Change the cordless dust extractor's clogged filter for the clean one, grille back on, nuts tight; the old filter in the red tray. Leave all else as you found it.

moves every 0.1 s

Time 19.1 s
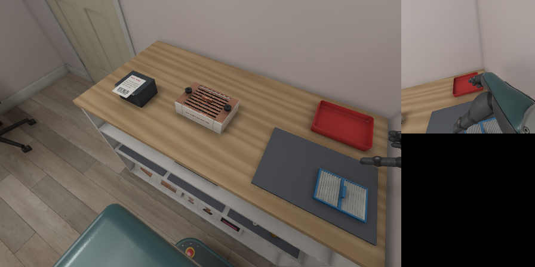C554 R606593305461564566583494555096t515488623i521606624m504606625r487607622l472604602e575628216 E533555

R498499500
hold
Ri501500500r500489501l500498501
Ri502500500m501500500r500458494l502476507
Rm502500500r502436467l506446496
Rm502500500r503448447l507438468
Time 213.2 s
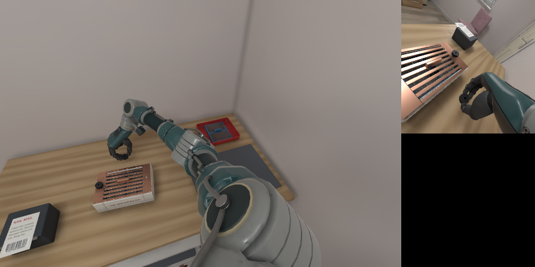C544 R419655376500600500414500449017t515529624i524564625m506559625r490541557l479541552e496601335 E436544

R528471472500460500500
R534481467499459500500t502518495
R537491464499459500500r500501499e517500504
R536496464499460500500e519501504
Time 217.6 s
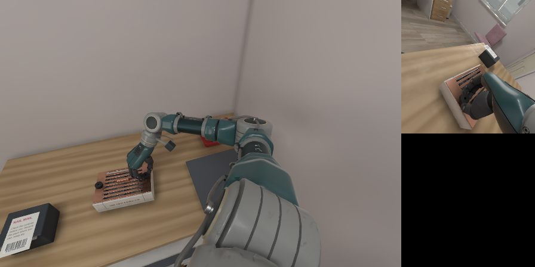C544 R447653350500600500419500441016t514529625i524563625m507558626r490543556l478542551e540590340 E436544

R502502498501544500500
R502502498501541500500
R501502497500539501500e515488498
R501502496500537501500e514515488
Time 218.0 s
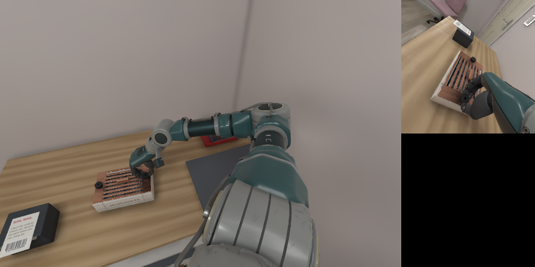C544 R447653350501600500400501495016t514529625i524563625m507558625r490543556l478542551e548580341 E436544

R500502495500540501500e513546475
R501502496500546500500e507562467
R501501497500551500500t506516496i499492498m499495498e496565464
R500501497501554500500
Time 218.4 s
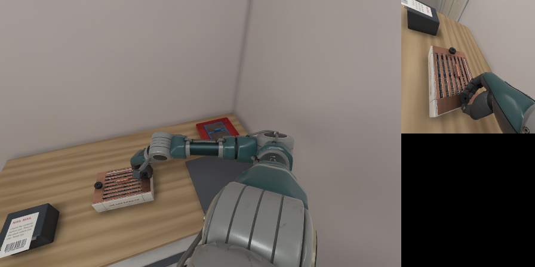C544 R447653350500600499415501553016t513529625i524562625m506558625r490543556l478542551e550601330 E436544

R500501497501555500500
R499501497501555501500
R498501497501555500500
R498501497500555500500e444534476
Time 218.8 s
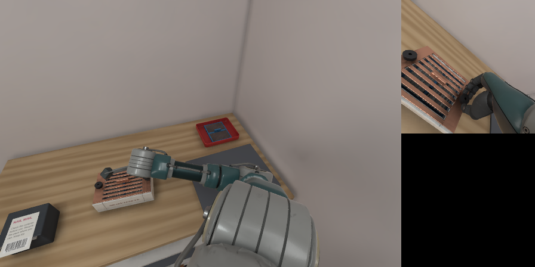C544 R448653350500600500475500597016t513529625i524562625m506558625r490543556l478542551e535621318 E436544

R497500497500547500500
R497500497501527500500t507516495i498492497
hold
R497500498500501500500
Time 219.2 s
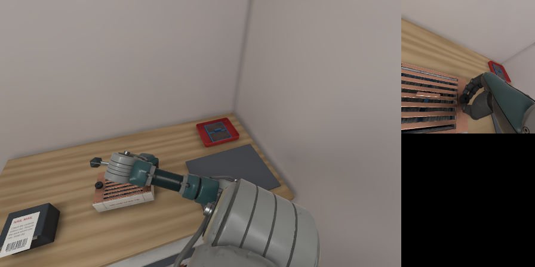C544 R448653350500600500517500599016t513529624i524563625m506559626r490543556l478542551e523628313 E436544

hold
Rt505509498i499495499m500497499
R497499498500498500500t501502500i500499500m500499500
R497498498500496500500t500499500i500501500m500501500
